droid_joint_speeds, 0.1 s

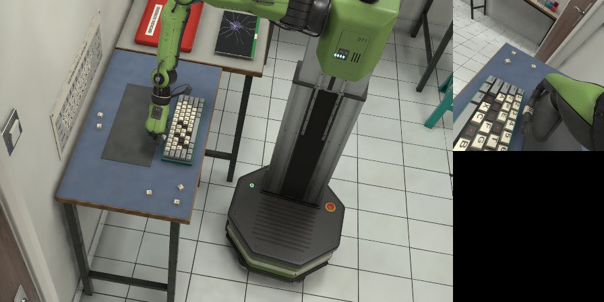R joints -60 80 91 1 84, 254 -504 46, -11 7 -99, 99 -3 -12, 5, tips 18 32 107, 19 59 109, 7 45 63, -10 42 56. Torso joints 814. Base. Camera 1375 -138 1517, -61 -8 -79, -26 96 10

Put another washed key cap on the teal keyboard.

[0.08, -0.32, 0.50, -0.29, -0.83, 1.00, 0.000, 0.000, 0.000, 0.000, 0.000, 0.000, 0.000, 0.000, 0.000, 0.000, 0.000, 0.000, 0.002, 0.000, 0.000, 0.00]
